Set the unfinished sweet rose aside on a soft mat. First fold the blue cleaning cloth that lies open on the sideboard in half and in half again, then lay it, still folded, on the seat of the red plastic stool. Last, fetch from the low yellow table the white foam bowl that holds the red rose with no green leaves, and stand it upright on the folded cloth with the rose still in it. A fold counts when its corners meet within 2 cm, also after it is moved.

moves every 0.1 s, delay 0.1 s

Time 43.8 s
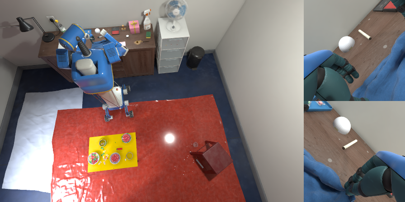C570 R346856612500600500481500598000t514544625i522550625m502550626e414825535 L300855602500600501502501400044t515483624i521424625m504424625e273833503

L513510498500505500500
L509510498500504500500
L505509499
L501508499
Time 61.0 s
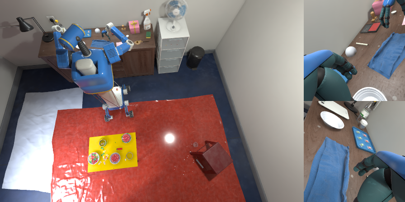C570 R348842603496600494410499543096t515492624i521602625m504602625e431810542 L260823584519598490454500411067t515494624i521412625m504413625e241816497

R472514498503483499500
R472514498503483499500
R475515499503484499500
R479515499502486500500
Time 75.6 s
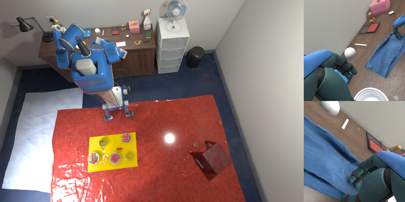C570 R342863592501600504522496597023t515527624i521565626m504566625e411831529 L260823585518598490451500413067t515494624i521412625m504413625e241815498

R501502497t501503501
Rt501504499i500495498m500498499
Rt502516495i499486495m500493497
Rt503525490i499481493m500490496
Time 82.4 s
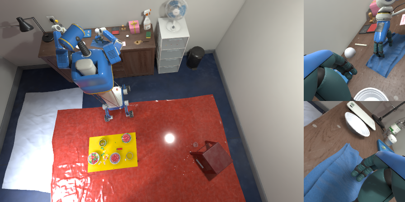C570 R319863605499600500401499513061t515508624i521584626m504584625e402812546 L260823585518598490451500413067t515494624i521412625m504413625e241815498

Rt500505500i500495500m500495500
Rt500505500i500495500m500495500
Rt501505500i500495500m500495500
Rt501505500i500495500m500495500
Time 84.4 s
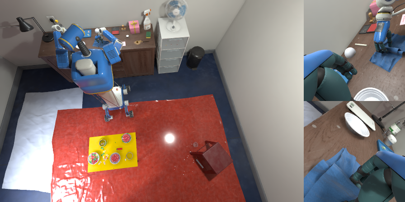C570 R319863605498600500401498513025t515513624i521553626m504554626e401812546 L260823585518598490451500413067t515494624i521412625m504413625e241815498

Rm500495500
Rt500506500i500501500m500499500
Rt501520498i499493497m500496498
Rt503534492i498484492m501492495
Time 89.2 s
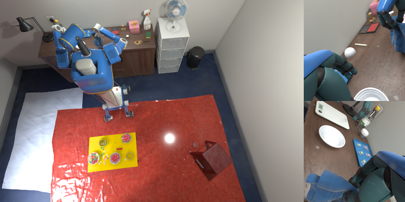C570 R321833589500600501416500555000t516531623i521544624m504543623e415810547 L260823585518598490451500413067t515494624i521412625m504413625e241815498

R505499452500519500500
R504500455500519500500
R504503461499519500500
R504507467498519500500
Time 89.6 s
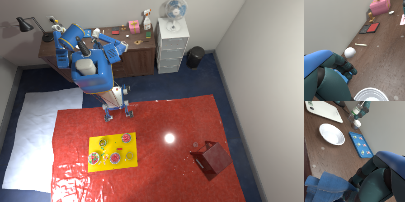C570 R323833570500600501434499575000t516531623i521545624m504543623e416817542 L260823585518598490451500413067t515494624i521412625m504413625e241815498

R503511476498519499500
R502515483498519499500
R501518488497519499500
R501520492497519499500
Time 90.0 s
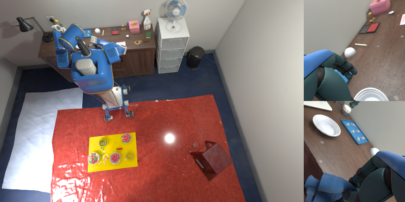C570 R324839559500600498461502592000t515531623i521545624m504543623e410825536 L260823585518598490451500413067t515494624i521412625m504413625e241815498

R502520496497519498500
R502519500497518498500
R500519508496512499500
R499519517494507499500
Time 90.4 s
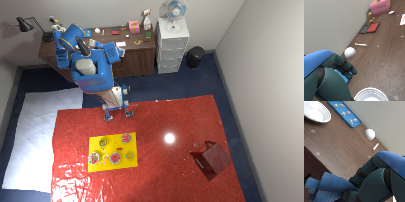C570 R324846557501600493484507598000t515531623i521545624m504543623e406828532 L260823585518598490451500413067t515494624i521412625m504413625e241815498

R499518526492503499500e496496505
R498516532492501500500e495492509
R498513535493500500500
R498510536493500500500
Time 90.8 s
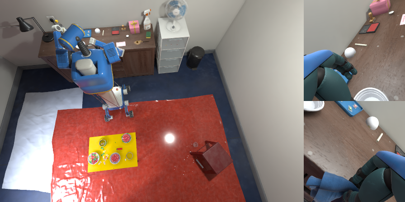C570 R323854567502598483490517598000t515531623i521545624m504543623e403828533 L260823585518598490451500413067t515494624i521412625m504413625e241815498

R498508536494500500500
R497506536496500500500
R497504535497500500500
R498503535497500500500
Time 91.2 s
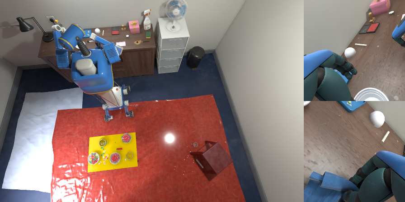C570 R322859584503596473491527596000t515531623i521545624m504543623e397821539 L260823585518598490451500413067t515494624i521412625m504413625e241815498

R498503534497500500500
R498503535497500500500
R497503534497500500500
R498502532497500500500
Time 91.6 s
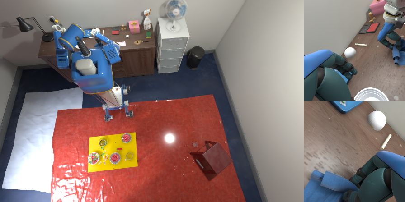C570 R320861599504595468491532594000t515531623i521545624m504543623e389813544 L260823585518598490451500413067t515494624i521412625m504413625e241815498

R499501520
hold
hold
hold
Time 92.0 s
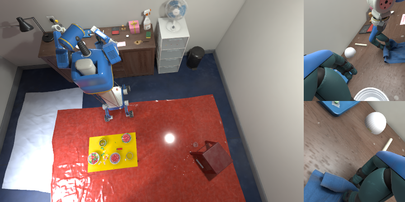C570 R319862606504594465491535593000t515531623i521545624m504543623e385809546 L260823585518598490451500413067t515494624i521412625m504413625e241815498

hold
hold
Rt504532486i497480488m501492495
Rt502523492i498491495m500502499
Rt501502499i500514502m500517502
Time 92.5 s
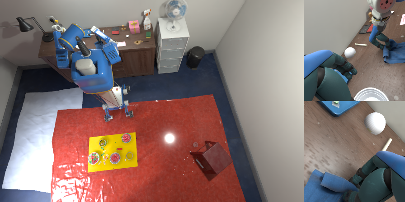C570 R319862606504594466491534593000t515531623i521545624m504543623e385810545 L260823585518598490451500413067t515494624i521412625m504413625e241815498

Rt500486501i500527502m500526502
Rt500481502i497529502m500529502
Rt499485502i499521500m500519501
Ri499509500m500508500
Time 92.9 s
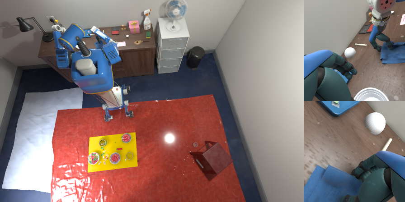C570 R319862606504594466491534593036t515520624i522570626m504572626e385810545 L260823585518598490451500413067t515494624i521412625m504413625e241815498

Rt500499500i499506500m500503500
Ri498505500
hold
Ri499505500
R502500499501499500500
R502500498502499500500i500505500
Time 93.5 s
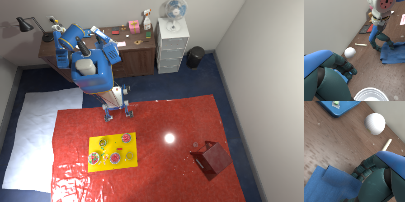C570 R319861606504594466491534594044t515517624i520575625m504576625e385810545 L260823585518598490451500413067t515494624i521412625m504413625e241815498

R502500496503498501500
R503499495504497501500i501504501
R503499494505497501500
R503499493505497501500i501501501
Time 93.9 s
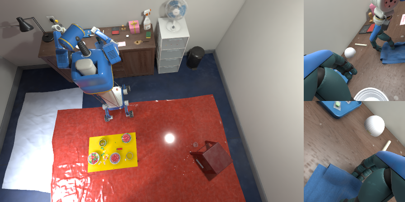C570 R319861605503595470487530595046t515517624i520579625m504577625e388812545 L260823585518598490451500413067t515494624i521412625m504413625e241815498

R502499492505497501500i501499500
R502499493505497501500i500498500
R502498493506497501500i500497500
R502498493506497501500
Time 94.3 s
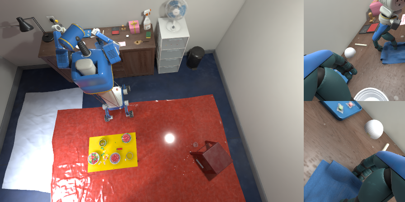C570 R320861602503597478483522596046t515517624i522579626m504577625e393816543 L260823585518598490451500413067t515494624i521412625m504413625e241815498

R502498493505497501500i500498500e510503499
R502498494505497501500
R502498494505497501500
R502498495504497501500
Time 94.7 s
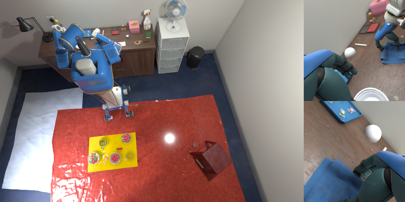C570 R320861600503599486478514597045t515517624i521577626m504577626e398818542 L260823585518598490451500413067t515494624i521412625m504413625e241815498

R501498496
hold
hold
hold
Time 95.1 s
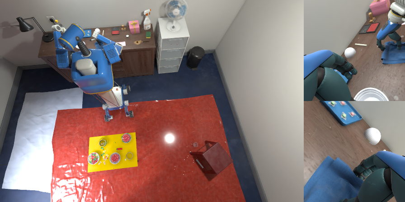C570 R321861599502599489476511596045t515517624i521577626m504577626e400819541 L260823585518598490451500413067t515494624i521412625m504413625e241815498

hold
hold
R502498500
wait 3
L510503484504504505500t500494500i500505500m500505500
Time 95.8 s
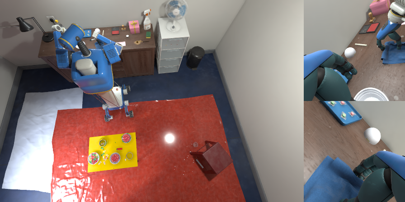C570 R321861599502599489476511596045t515517624i521577626m504577626e400819541 L260823585518598490451500413067t515494624i521412625m504413625e241815498

L518508469508509510500
L522510461509511512500t500494500i500505500m500505500
L522510461510511512500t500496500m500501500
L522511462510511512500t500485499i500509499m500505499e499517466
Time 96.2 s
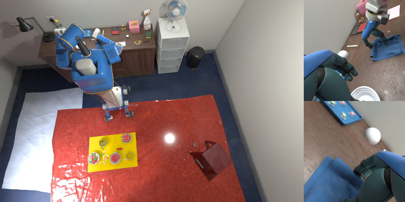C570 R321861599502599489476511596045t515517624i521577626m504577626e400819541 L266827574504600499441501419056t515488624i521417625m504418625e240820489

R501499500 L522512464509511513500t500494500i500504500m500503500e501516467
L526512469510511512500t500503500i500499500m500501500
L532514476511511511500i500497501
L539517485513511509500i500498500
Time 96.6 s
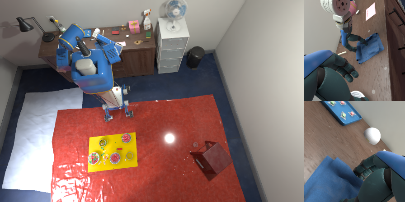C570 R321861600502599489476511596045t515517624i521577626m504577626e400819541 L275832561487598515429501430048t515483624i521421625m504421625e240827474

L544519494514511508500
L548520498514510507500
L550520500514510507500
L550521500515510507500e523518491
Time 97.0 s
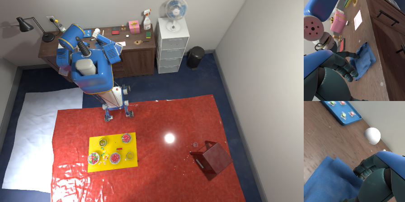C570 R321861599502599489476511596045t515517624i521577626m504577626e400819541 L293841559479591536419505442052t515487624i521420625m504420625e245833467

L548521501515511507500e524517491
L545520503514510506500
L539519506512508505500
L531518512507505503500
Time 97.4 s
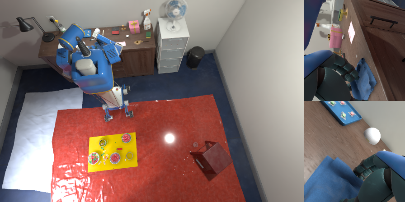C570 R321861599502599489476511596045t515517624i521577626m504577626e400819541 L312849562477579557411507455052t515487624i521420625m504420625e255840464

L523516517
L518514520
L516513520
L512512517
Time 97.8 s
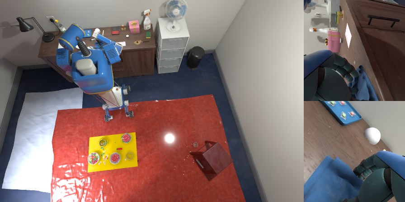C570 R321861600502599489476511596045t515517624i521577626m504577626e400819541 L321856569477576561410507458052t515487624i521420625m504420625e262843468

L508511513
L504510508
L501508504
L500504502
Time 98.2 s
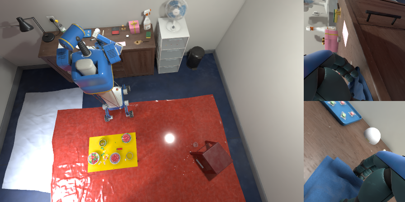C570 R321861599502599489476511596045t515517624i521577626m504577626e400819541 L324861574478576560410507458052t515487624i521420625m504420625e266843472

L500501500
hold
hold
L500500500
L500501500
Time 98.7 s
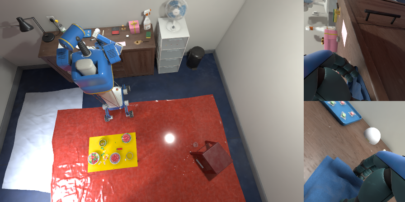C570 R321861599502599489476511596045t515517624i521577626m504577626e400819541 L324862575478576561410507458052t515487624i521420625m504420625e266843472

L500502500
hold
L500501500
L500500501
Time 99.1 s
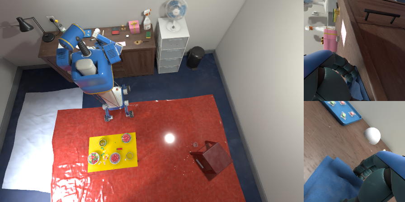C570 R321861599502599489476511596045t515517624i521577626m504577626e400819541 L324863575478576561410507458052t515487624i521420625m504420625e266843472

L499500503
L498500505t501500501
L498500506
L498500506
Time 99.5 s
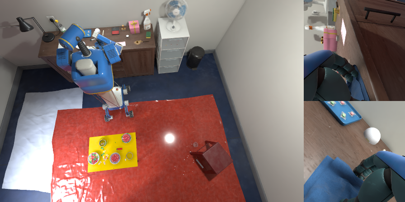C570 R321861599502599489476511596045t515517624i521577626m504577626e400819541 L324863577478576560410507458052t514487624i521420625m504420625e265843473

L498500505
L498500504
Lt502499500
L499500501
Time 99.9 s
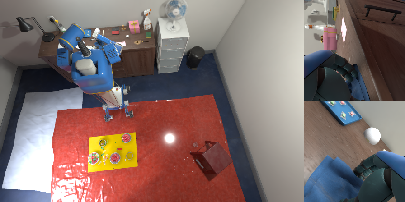C570 R321861599502599489476511596045t515517624i521577626m504577626e400819541 L323863579477576560410507458052t514487625i521420625m504420625e265843475

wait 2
Lt502500500
Rt500488500i500512500m500511500
R501498499498500499500t500487500i500513500m500513500 L500498500
R502497499495500498500 L501497499t503500499
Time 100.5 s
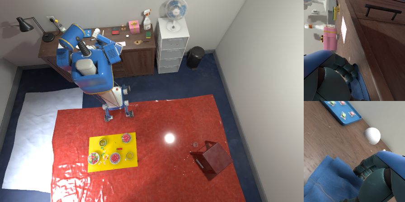C570 R321861599502599489476511596050t515515625i521579626m504579626e400819541 L323863579477576560410507458052t514487625i521420625m504420625e265842475

R501497499494500498500 L501496498
R499496498494500499500 L502495495501500501500t500501500
R498496496494500499500 L503494492503500501500t498500500
R499496496 L504496490504500501500
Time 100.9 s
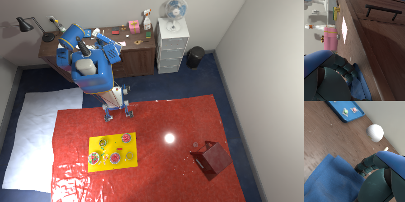C570 R321861599505598482476519595070t515504624i521589626m504590625e397817542 L323862578477576561410506458052t517487624i521420625m504420625e265843475

R500498495500499500500 L504498489504500502500t499500500
R500499495503499501500 L504500489505500502500
R500500495505500501500 L505500490505500502500
R499500494506500502500 L504501492504500502500
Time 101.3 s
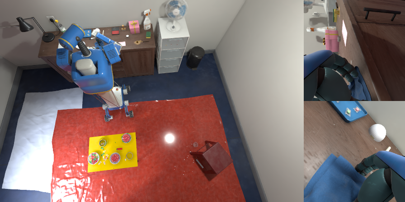C570 R321860597505598480475520595070t515504624i521589626m504590625e397818542 L324862574476572565409507458052t515487624i521420625m504420625e266844470

R499500494507499502500 L502501495
R500501495507499502500 L501501498
R500501496506500502500
R500500498505500501500 L500500500
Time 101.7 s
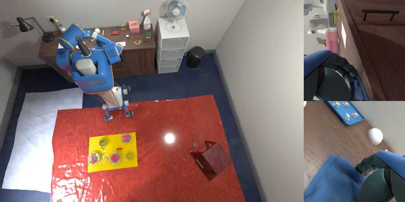C570 R320861595502600491474509596070t515504624i521589626m504590625e401821539 L325863572474569568409507459052t515487624i521420625m504420625e267845467

R500500499504500501500
L500499499
R501499499501500500500
hold
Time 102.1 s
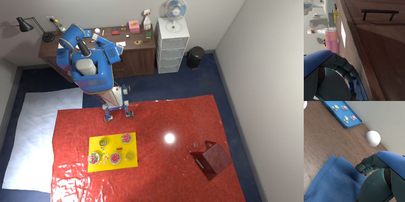C570 R320861595501600495474505597070t515504624i521589626m504590625e402822539 L325863573474569568409507459052t515487624i521420625m504420625e267845467

hold
hold
L500500500500500499500
L500502500
hold
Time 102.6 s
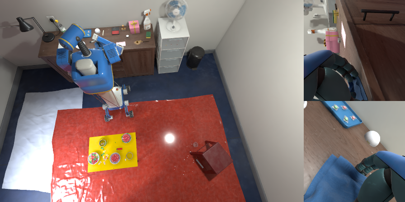C570 R320861595501600496474505597070t515504624i521589626m504590625e402822539 L325863573475569568409508459052t515487624i521420625m504420625e267845467

L501501499
L500501501500501500500
hold
L498500504
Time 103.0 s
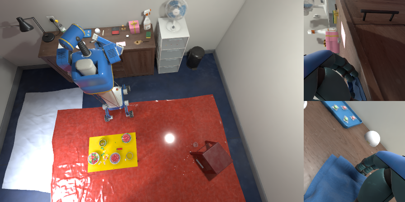C570 R320861595501600496474505597070t515504624i521589626m504590625e402822539 L325864573475569568409508459052t514487624i521420625m504420625e266845467

L498500505t502499501
L498500506e502500503
L498500506e502500503
L498501506t503500500e500499504
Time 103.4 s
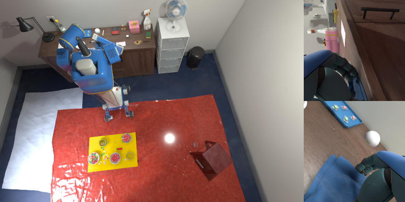C570 R320861595501600496474505597070t515504624i521589626m504590625e402822539 L324864575475569568409507459052t514487625i521420625m504420625e266844468

L497501507t503500500e498499506
L497501506e498499505
L498500505e498499504
L499500503t504500500e499499503
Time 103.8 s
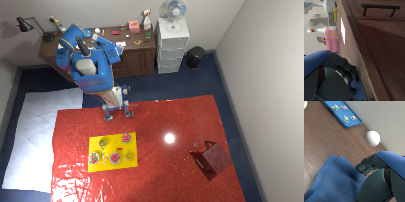C570 R320861595501600496474505597070t515504624i521589626m504590625e402822539 L323864577475569568409507459052t514486625i521420625m504420625e266844470

L499501502e499499501
Le499499500
hold
hold
L500500500t504500500
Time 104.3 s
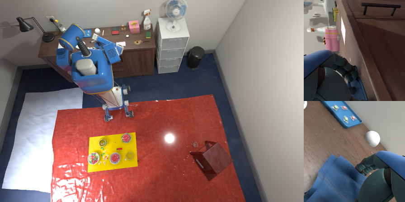C570 R320861595501600496474505597070t515504624i521589626m504590625e402822539 L323863578475569568409507459052t515487624i521420625m504420625e266844471

L500498500
L500497501
L500496500
L500495500
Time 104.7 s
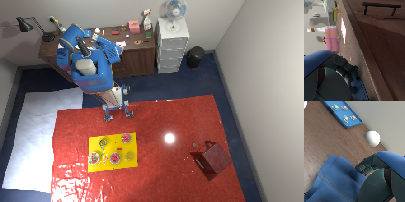C570 R320861595501600495474505597070t515504624i521589626m504590625e402822539 L323863578475569568409507459052t517487624i521420625m504420625e266844471

L500495500t501500500
Lt498500500
Lt497500500
hold
hold
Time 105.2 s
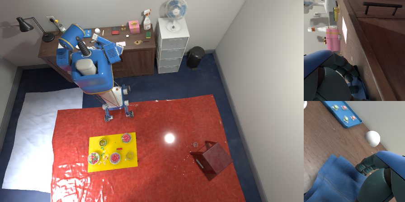C570 R320861595501600496474505597070t515504624i521589626m504590625e402822539 L323862579476569568409508459052t516487624i521420625m504420625e266843472

hold
R500499500 L501500499
R500499501 L501502498
R499499503501499500500 L501503498
R498499504 L501503498
R497499506501499501500
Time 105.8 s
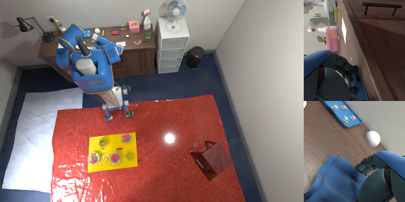C570 R320862597501600496474504596070t515504624i521589626m504590625e401821539 L323863578476569568409508459052t515487624i521420625m504420625e266844471

R497499507501498501500 L500501499
R497499508501498500500
R496499508502498500500
R496499509
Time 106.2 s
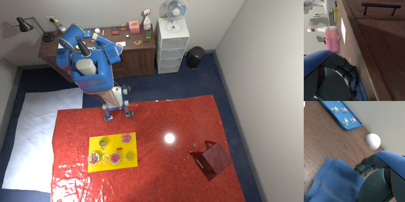C570 R318862599501600497472503596070t515504624i521589626m504590625e400821540 L323864578476569568409508459052t514487624i521420625m504420625e266844471

R496498509502498501500 Lt502500500
R496498510
R496498509501498501500
R496498509501498500500
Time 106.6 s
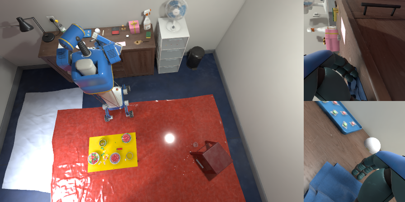C570 R316862603500600499469501595070t515504624i521589626m504590625e398819541 L323864578475569568409507459052t514487624i521420625m504420625e266844471

R496498509502498500500 Lt503500500
R496498508
R498499507501499501500
R499498504501499501500 Lt503500501
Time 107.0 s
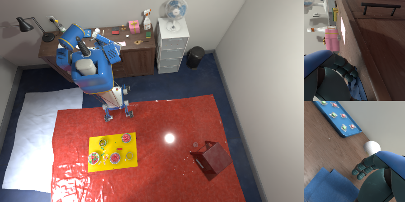C570 R314861608500600501467499594070t515504624i521589626m504590625e395817542 L323864578475569568409507459052t514487624i521420625m504420625e266844471

R500499501
hold
Lt504500500
hold
Lt504501500
hold
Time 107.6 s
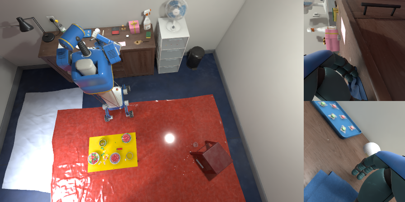C570 R314861609499600502466498594070t515504624i521589626m504590625e395817542 L323863578475569568409507459052t515487624i521420625m504420625e266844471

R500499499
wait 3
R500499500t500505500i500490500m500490500 Lt504501500
hold
R499499502t500505500m500495500
R499499503t500504500m500497500 L500500499
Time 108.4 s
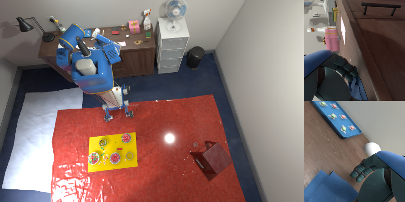C570 R314862609499600502466498594058t515508624i521581626m504581626e395817542 L323863578475569568409507459052t515487624i521420625m504420625e266844471

R499498503t500504500
R500499503t500504500
R500499503i500496500m500498500 Lt505501500
R499499503t500510499i500491499m500496499
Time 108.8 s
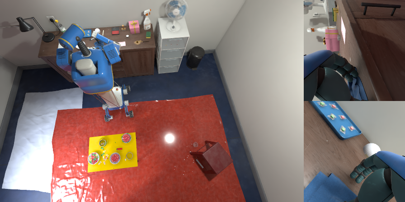C570 R313862611499600502466498594051t515513624i521579626m504579626e394816543 L323863578475569568409507459052t515487624i521420625m504420625e266844471

R499499504t500501500i500501500m500500499
R499498504i500504500m500502500
R499498503t500497500
Rt500499500
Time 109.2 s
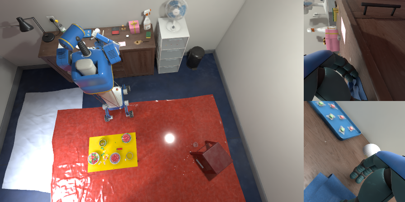C570 R312862612499600502466498594049t515515624i521578626m504579625e392815543 L323863578475569568409507460052t515487624i521420625m504420625e266844471

hold
Lt504500501
hold
R501498499t500496500i500504500m500504500
R501494499t500495500i500505500m500505500 L500496495
R500490499 L500491490t504501500
R500487499 L497484484
